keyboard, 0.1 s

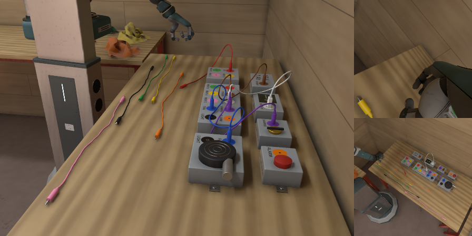R 25 384 1511, 1 100 -4, 100 0 2, 14, tips 18 27 106, 18 67 108, 6 44 74. Base. Camera 481, 0 46 89, 100 0 0

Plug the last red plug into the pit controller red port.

B 0 0 -2.4
